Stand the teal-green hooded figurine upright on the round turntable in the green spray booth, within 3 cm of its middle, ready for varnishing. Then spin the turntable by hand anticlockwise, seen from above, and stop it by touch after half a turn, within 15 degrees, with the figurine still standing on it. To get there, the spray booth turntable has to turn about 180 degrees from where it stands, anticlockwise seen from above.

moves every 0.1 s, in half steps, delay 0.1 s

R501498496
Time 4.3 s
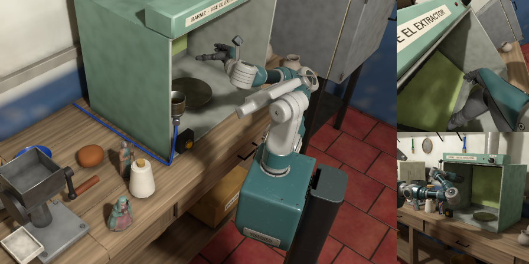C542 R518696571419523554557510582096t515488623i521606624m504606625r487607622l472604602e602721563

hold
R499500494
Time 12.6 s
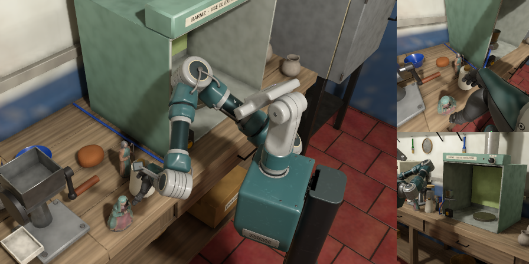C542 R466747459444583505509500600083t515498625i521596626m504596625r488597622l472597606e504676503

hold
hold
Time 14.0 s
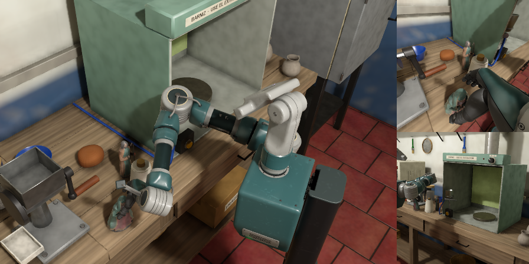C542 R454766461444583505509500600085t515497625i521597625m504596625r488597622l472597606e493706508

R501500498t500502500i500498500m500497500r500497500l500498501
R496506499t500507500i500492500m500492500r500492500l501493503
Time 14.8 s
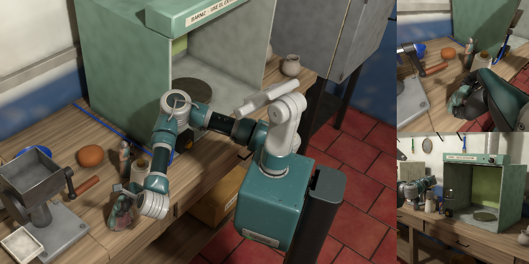C542 R451770462444583505509500600048t515513625i521576626m504576626r488575622l473576609e492710508

Ri500488500r500501500l500489500
Rt501518497i500494498m500495498r500497499l500499500
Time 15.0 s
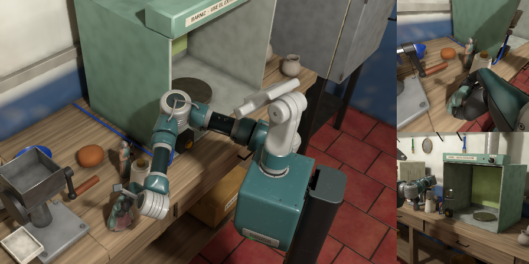C542 R451770462444583505509500600047t515509625i521568626m504576626r487572622l472569609e492710508

Rt502537492i499490495m500488497r500494498
R501502498t504547485i499482492m500485496r501491498
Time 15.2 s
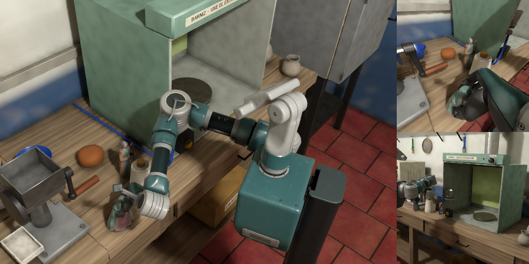C542 R451770462444583505509500600042t515513624i521566625m504575625r487574622l472568609e492710508

Rt503542486i499480492
Rt503544485i499476491m501481495r501490498l500497500
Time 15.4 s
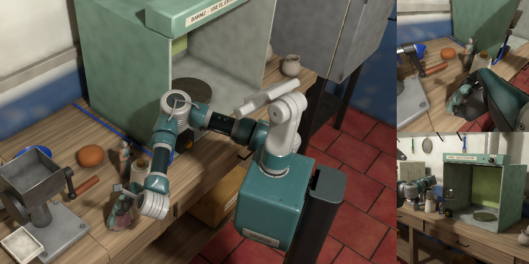C542 R451770462444583505509499600039t516516624i521567625m504575625r487574622l472570609e492710508

hold
Rt502543485
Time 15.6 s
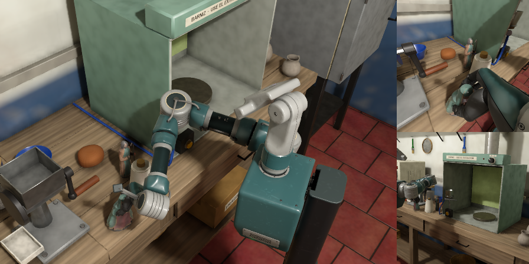C542 R451770462444583506509499600039t516516624i521567625m504575625r487574622l472568609e492710508

hold
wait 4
R501492496
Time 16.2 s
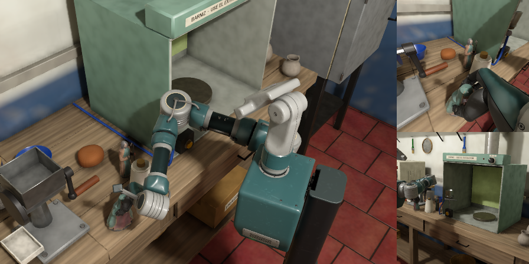C542 R451770462444583506509499600039t516516624i521567625m504575626r487574622l472567609e492710508

R503476497497498500500
R505450497497496500500e512446505
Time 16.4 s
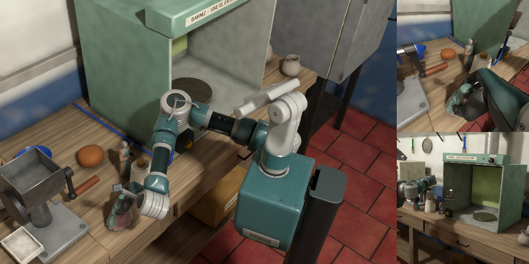C542 R451769461445583506509499600038t517517624i520567625m504574626r486573622l472567609e492710508

R511428499499494502500t498536489i500479493m500484495e521408499
R520404498500492500500t497532492i500481494m500485496e537376497
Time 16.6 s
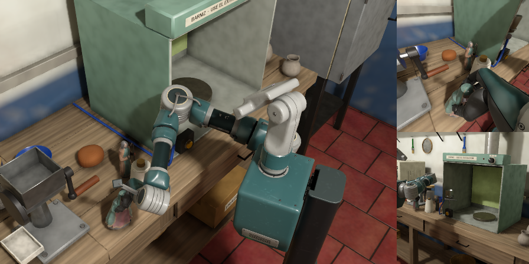C542 R451764461444583504507500600038t517517624i520567625m504574626r486572622l472567609e493706509

R528392500500488500500t498536489i500479493m501484495e555362499
R536388507500486500500t499541486i499477491m501482494r502490497e574358505
